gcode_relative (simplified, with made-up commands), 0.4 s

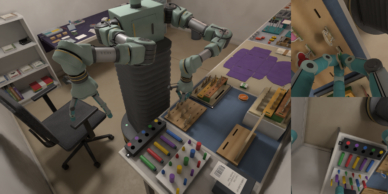R 429 -456 307, 0 0 -100, 0 100 0, 142, tips 0 -82 147, 71 41 147, -71 41 147. L 422 35 66, -5 -1 -100, -97 -22 5, 0, tips 0 9 146, 5 -4 146, -6 -4 146. Base. Camera 947 -486 781, -65 34 -68, 53 84 -9

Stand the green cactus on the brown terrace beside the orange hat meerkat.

T1 G91 G1 X0.0 Y-0.4 Z-0.1
T2 G91 G1 X10.6 Y43.1 Z55.5 A0.0 B0.0 C0.0 S4.6
